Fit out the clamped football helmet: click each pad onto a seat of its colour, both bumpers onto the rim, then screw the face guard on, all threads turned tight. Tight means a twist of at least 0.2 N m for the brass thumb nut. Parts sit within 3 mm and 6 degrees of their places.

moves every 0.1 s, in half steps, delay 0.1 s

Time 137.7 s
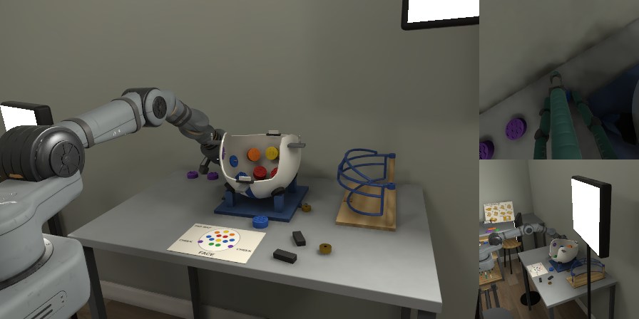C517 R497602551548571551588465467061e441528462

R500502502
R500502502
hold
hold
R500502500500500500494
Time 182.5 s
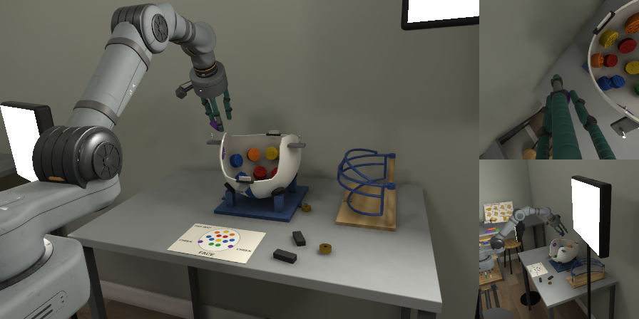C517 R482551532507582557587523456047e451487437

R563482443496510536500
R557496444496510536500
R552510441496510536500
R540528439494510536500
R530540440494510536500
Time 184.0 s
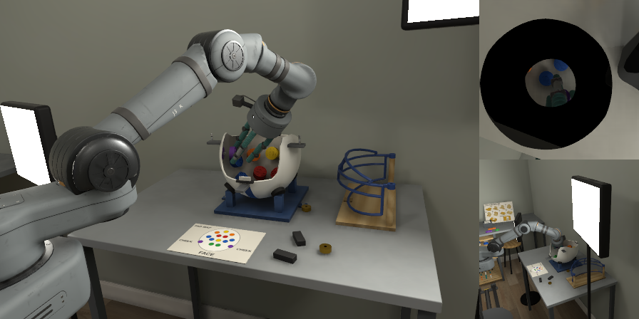C517 R494571498451571551530569434047e488502423

hold
hold
R493500503
R485500504
R484500502
R488498500
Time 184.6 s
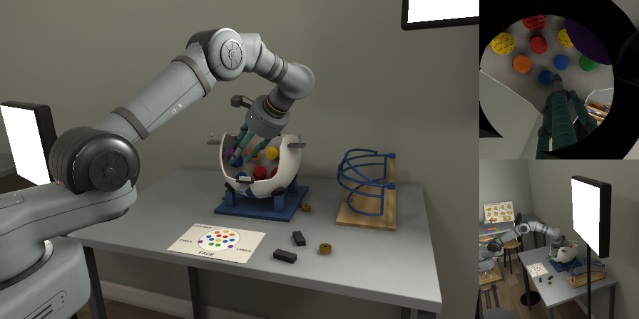C517 R493571499451571551530569434047e487501423

R490498500
R490500502
R490500502
R491500503
R494500501
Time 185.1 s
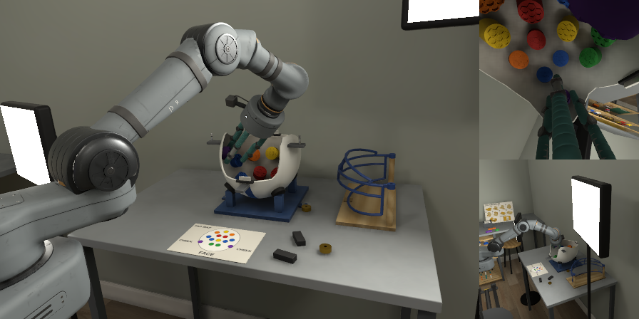C517 R490571499452571551530569434047e485499423

hold
hold
R485502504500498502490
R474502508499496504500
R462502510499494506500
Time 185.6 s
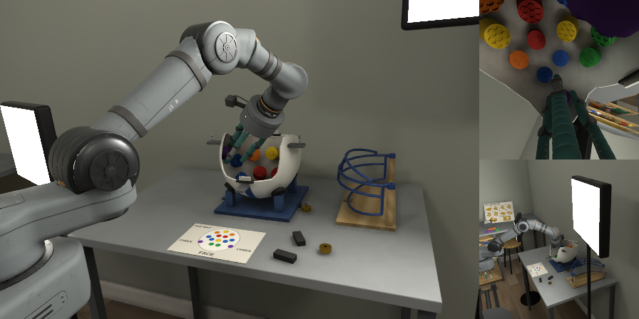C517 R490571499452571552530569434047e485498423

R451502513
R451502513499494504500
R455504513
R470502508499496504500
R487502504500498500506
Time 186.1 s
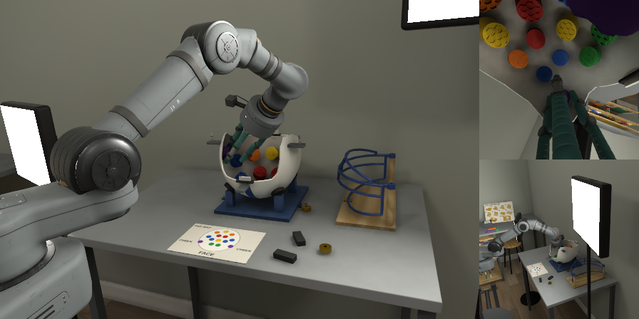C517 R490571499451570552530569434046e485498423

R496500501500500500500
R500500500500500500500
R500500500
hold
hold
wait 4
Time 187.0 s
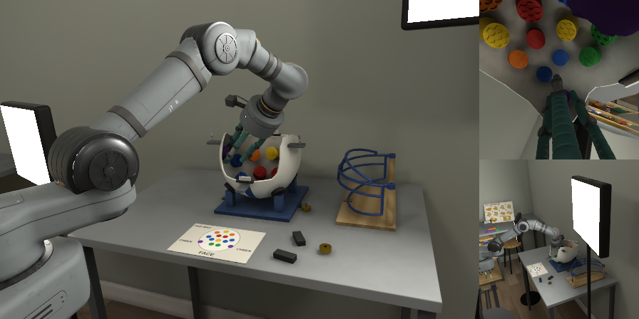C517 R490571499451570552530569434047e485499423

R502500498
R504500499
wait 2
R502500498500500500510
R502498498500500500509
R509496495
R513492492
R520488489500498500500
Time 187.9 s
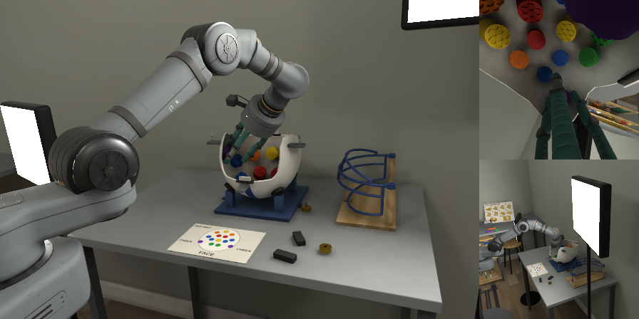C517 R491570498451571552530569434057e486499422

R527482484501496496500
R530478474500492488500
R528472464501486480500
R520468450500482476500
R519468442498480473500
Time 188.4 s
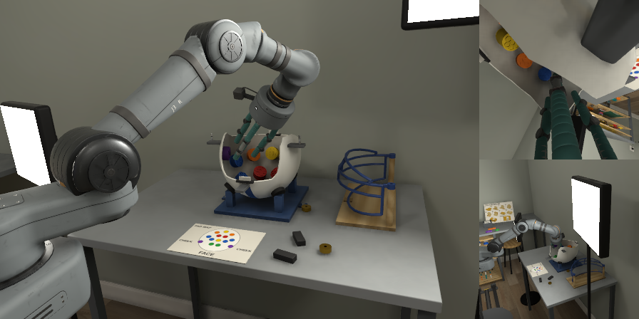C517 R497565492454574549540566436057e488497419

R518470438498478473500
R516476436496476473500
R517486432496474473500
R518494434494474475500
R524504437493474477500
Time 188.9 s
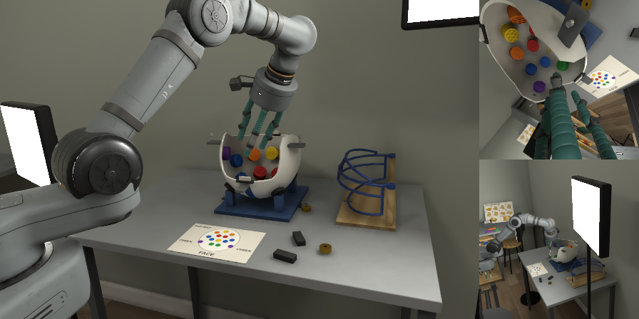C517 R502558475466586539568551447056e482485409

R526514439493472477515
R529526442491472478500
R531532446489472478500
R532542448489472478500
R530548450489472480500
